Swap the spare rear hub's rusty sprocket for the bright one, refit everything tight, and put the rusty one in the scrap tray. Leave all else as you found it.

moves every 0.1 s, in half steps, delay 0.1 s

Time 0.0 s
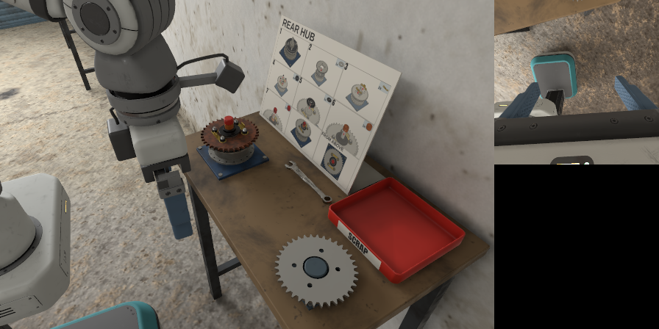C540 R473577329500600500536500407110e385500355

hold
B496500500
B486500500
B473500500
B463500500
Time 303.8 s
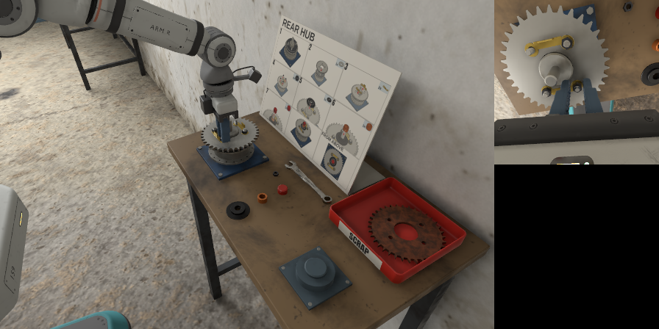C540 R480628431500600500534500406015e407530388

R499500496500624500500
R498500497500626500500
R498500497500626500497
R496498498500624500497
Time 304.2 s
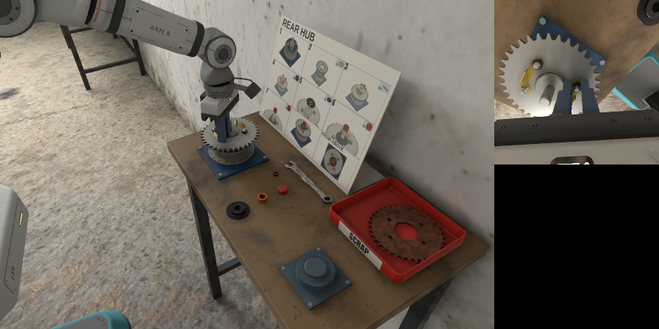C540 R480628430500600500451500413012e407530388

R496498498500624500497
R494498499500624500497
R494498499500608500510
R498498501500524500506
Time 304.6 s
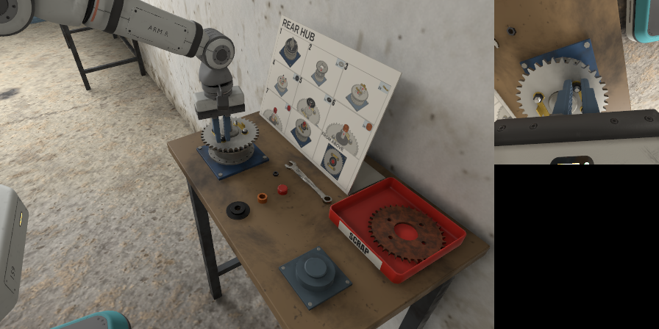C540 R479628429500600500400500493012e406529387

R503498500500434500500
R504498502500386500500
R503500500500376500500
R504500502500376500500
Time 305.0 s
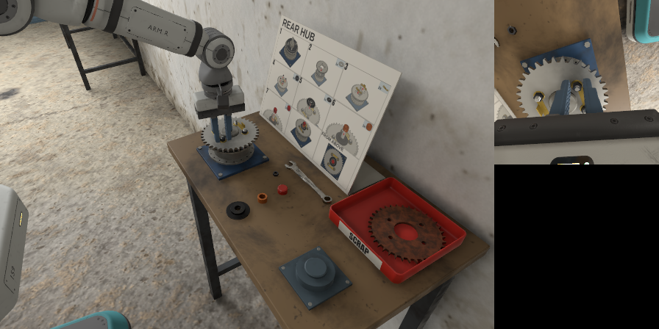C540 R479628429500600500408500461018e407529387

R502500503500376500500
R501500504500376500500
R501500504500376500500
R501498504500376500500
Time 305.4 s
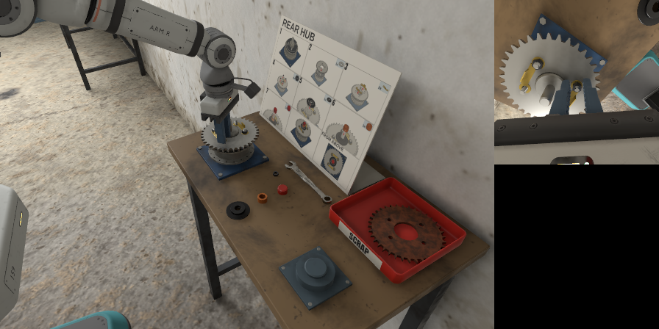C540 R480628430500600500472500404018e407530388

R500500503500392500491
R498500501500474500500
R500500497500566500500
R501498494500614500500
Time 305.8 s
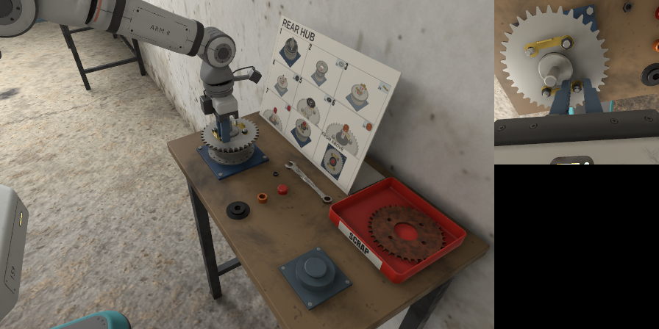C540 R480628431500600500526500404014e407530388

R499498496500624500500
R498498497500624500500
R498498497500624500497
R496498498500624500497
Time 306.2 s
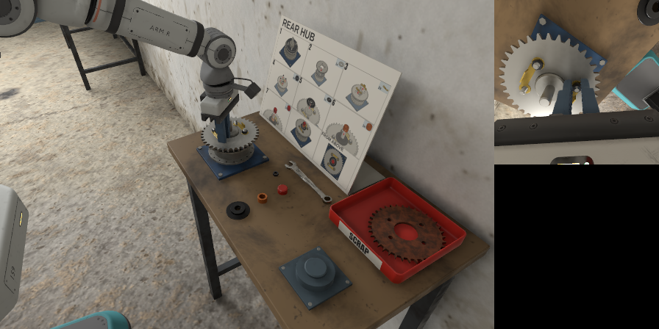C540 R480628430500600500452500412012e407530388

R496498498500624500497
R494498499500626500500
R494498499500608500506
R498498501500526500500
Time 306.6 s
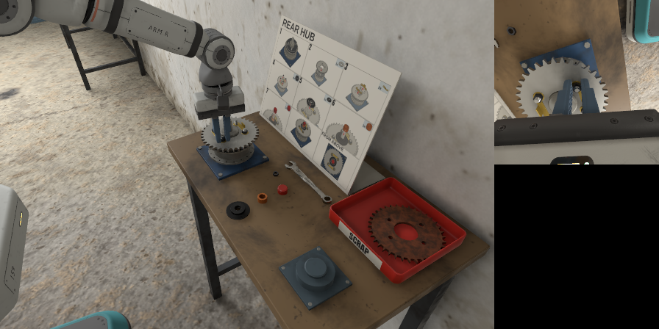C540 R479628429500600500400500493012e406529387

R503498500500434500500
R503498500500386500500
R503500500500376500500
R504500502500376500500
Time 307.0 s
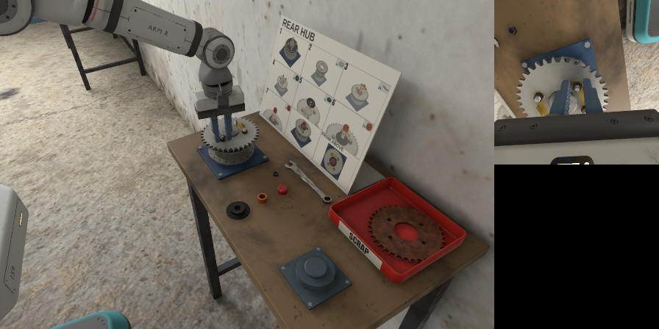C540 R479628429500600500408500461018e407529387

R504500505500376500500
R502500506500376500500
R501500504500376500500
R500500503500376500500
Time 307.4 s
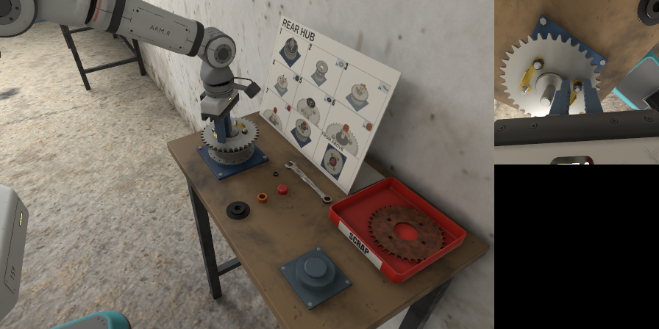C540 R480628430500600500483500401018e407530388

R500500503501392502491
R498498501500474500500
R500498497500566500500
R499498496500614500500
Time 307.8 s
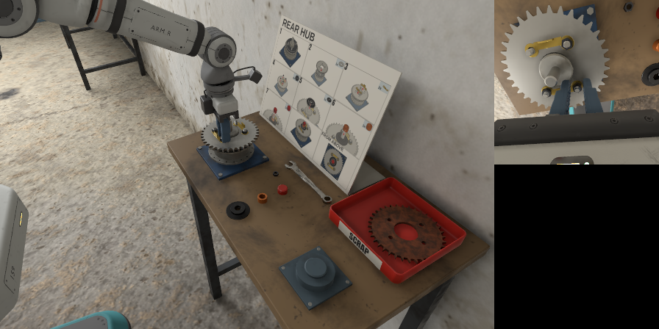C540 R480628431500600500534500406018e407530388

R499500496500624500500
R498500497500624500500
R498500497500624500497
R496498498500624500497
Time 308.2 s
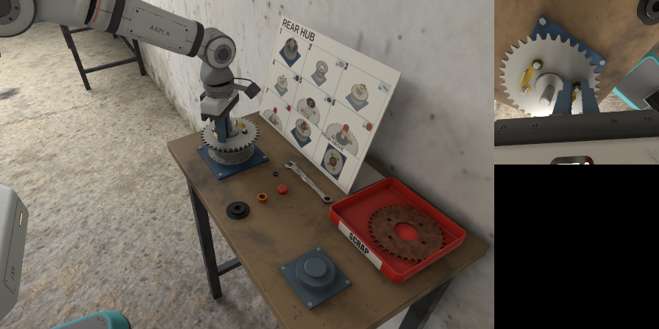C540 R480628430500600500451500413013e407530388

R496498498500624500497
R494498499500624500497
R494498499500608500510
R498498501500526500506
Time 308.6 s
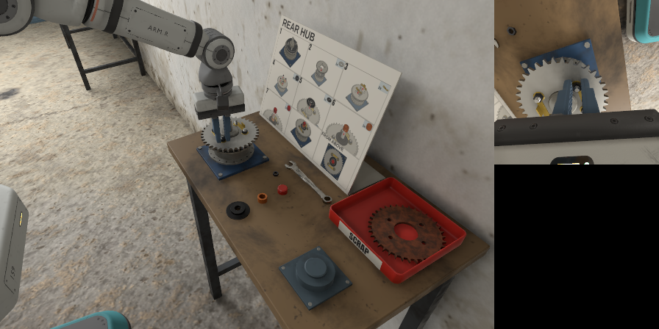C540 R479628429500600500401500483012e407529387

R503498500500434500500
R504498502500386500500
R503500500500376500500
R504500502500376500500
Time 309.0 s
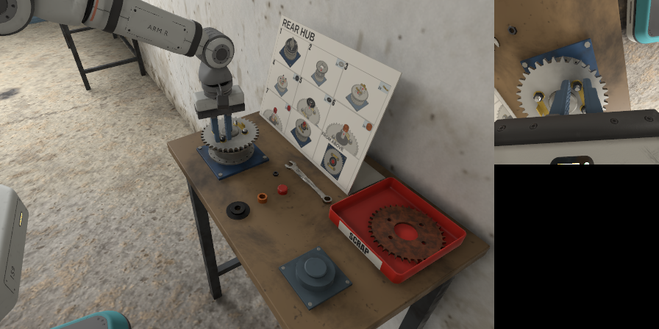C540 R479628429500600500408500461018e407529387

R502500503500376500500
R501500504500376500500
R501500504500376500500
R501500504500376500500
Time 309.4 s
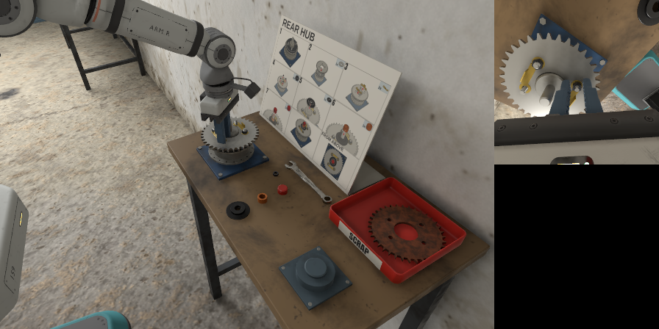C540 R480628430500600500483500401018e407530388

R500500503500390500491
R498498501500464500500
R499498498500546500500
R500498497500592500500
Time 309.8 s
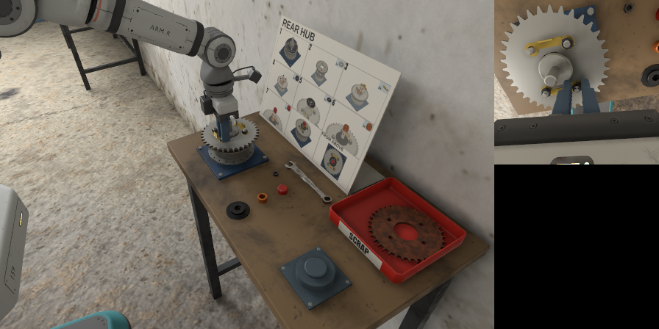C540 R480628431500600500536500407013e407530388

R499498496500600500500
R499498496500600500497
R498498497500600500497
R498498497500600500497
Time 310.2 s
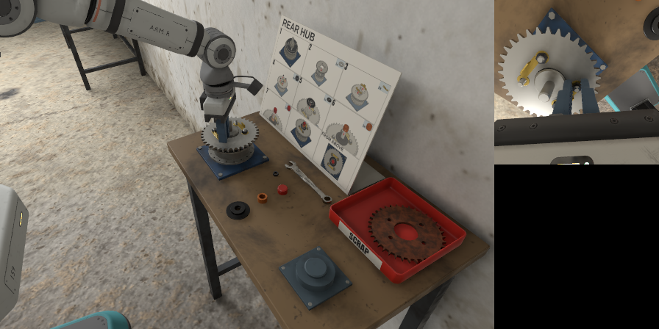C540 R480628430500600500470500405012e407530388

R498498497500600500505
R496498498500600500500
R496498498500594500500
R497498500500560500500
